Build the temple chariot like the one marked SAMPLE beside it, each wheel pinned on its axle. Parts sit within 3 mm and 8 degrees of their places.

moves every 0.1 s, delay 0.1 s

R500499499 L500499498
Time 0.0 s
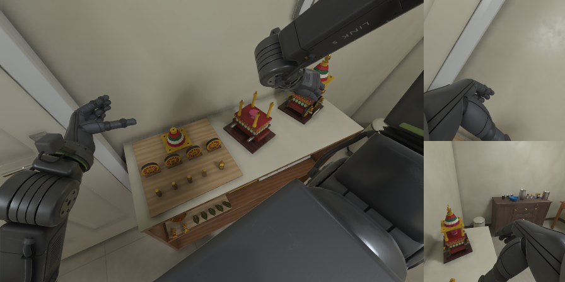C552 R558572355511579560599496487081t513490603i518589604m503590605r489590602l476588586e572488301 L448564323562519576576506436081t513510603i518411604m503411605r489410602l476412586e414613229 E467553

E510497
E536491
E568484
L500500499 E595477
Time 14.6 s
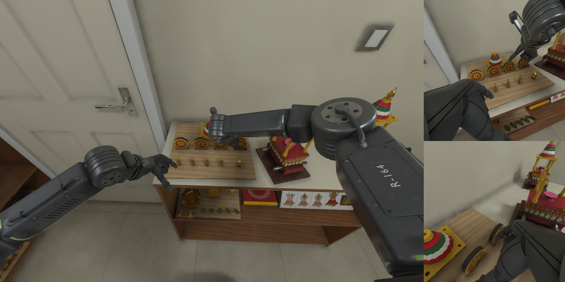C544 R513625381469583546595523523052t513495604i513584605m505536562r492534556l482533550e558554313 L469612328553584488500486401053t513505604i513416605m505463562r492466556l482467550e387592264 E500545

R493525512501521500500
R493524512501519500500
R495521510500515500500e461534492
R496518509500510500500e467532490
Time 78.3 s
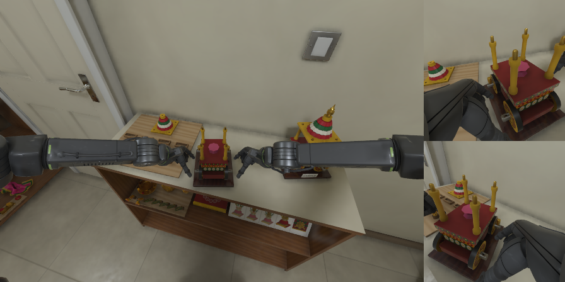C544 R524621342448585491497509600051t513496605i513583606m505536562r492534553l482533549e608551289 L479623346551585488495489401052t512505605i513417606m505464562r491467555l482467549e395554293 E500545

R500478452508493498500r500500502 L491473452508505500500e470495469
R499485463506494499500 L494479454508505500500l501500501e475499472
R499491477504496499500i499501499l501500501 L496485463506504500500e482501478
R499496489 L497490473504503500500e488501484
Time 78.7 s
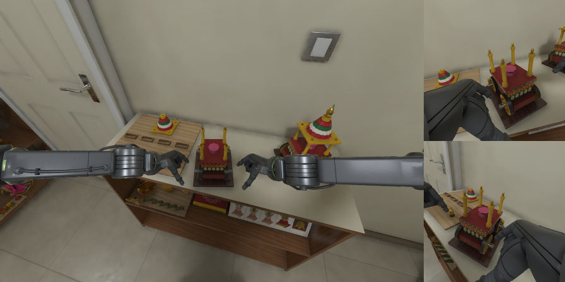C544 R524615329450586495491501600052t513495604i513583606m505537562r492534555l482533550e614551282 L476616333550587493490498400052t512505605i513417606m505464562r491467555l482467550e386553285 E500545

L499494484
Ri500502499 L500497492501501500500
hold
L500499498
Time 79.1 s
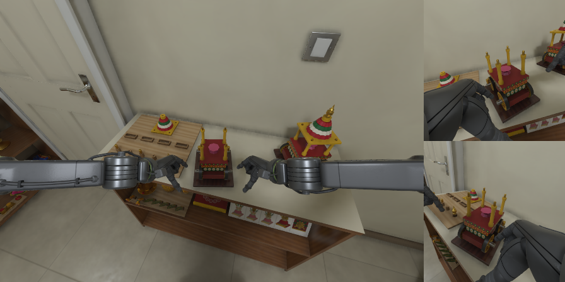C544 R524615328450587495490500599051t513495604i512580606m505537562r492534555l483533550e614552282 L476614329550587494489500401052t512505605i513417606m505464562r492467555l482467550e385554282 E500545

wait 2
B500503499
B500513498
B500526496
B499539494
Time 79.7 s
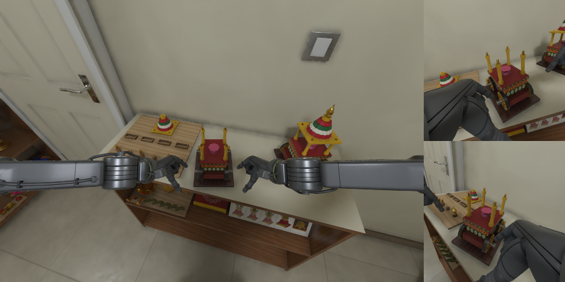C544 R523615328450586495490500599051t513495604i512580606m505537562r492534555l483533550e610552282 L475614329549587494489500401052t512505605i513417606m505464562r492467555l482467550e381554282 E500545

B499549492
B499556490
B500560490
B500560490
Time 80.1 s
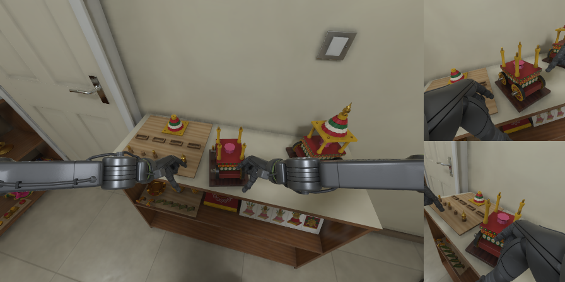C544 R523615328450587495490500599051t513495604i512580606m505537562r492534555l483533550e611552282 L476614329550587494489500401052t512505605i513417606m505464562r492467555l482467550e381554282 E500545

B500557490
B499551491
B499542493
B499530495
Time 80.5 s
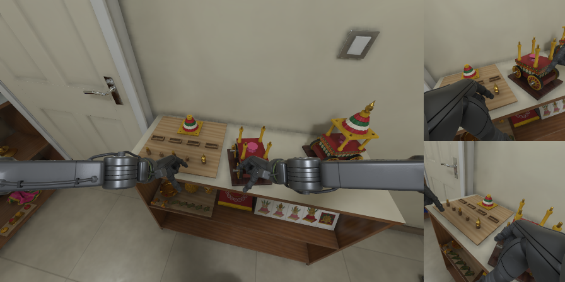C544 R524615328451587495490500599051t513495604i512580606m505537562r492534555l483533550e614552281 L477615329550587494489500401052t512505605i513417606m505464562r492467555l482467550e384554282 E500545

B500517497
B501508499
B505509498
B510520496
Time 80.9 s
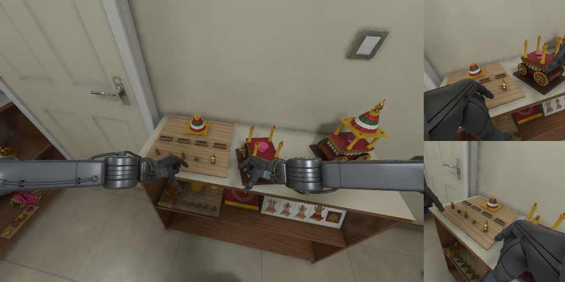C544 R524615328450587495490500599051t513495604i512580606m505537562r492534555l483533550e614552282 L477614329549587494489500401052t512505605i513417606m505464562r492467555l482467550e384554283 E500545

B515533494
B520544492
B523551490
B525556489
